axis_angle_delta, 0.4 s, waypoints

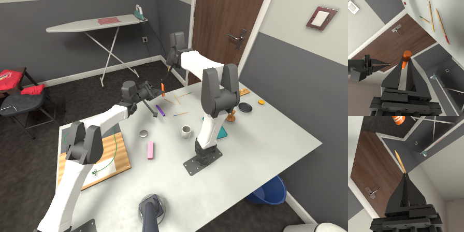R 536 -395 244, 84 -33 -42, 51 76 41, 3. L 471 -295 126, 26 -96 -6, 67 22 -71, 14. Camera -94 -40 642, 55 -33 -76, -52 -86 0

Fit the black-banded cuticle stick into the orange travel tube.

right position: -1.2 5.7 7.5; rotation: -0.54 -0.58 0.61 25.3; gripper: 0.0
left position: -2.2 -0.1 3.4; rotation: -0.78 -0.44 -0.46 20.1; gripper: 1.0
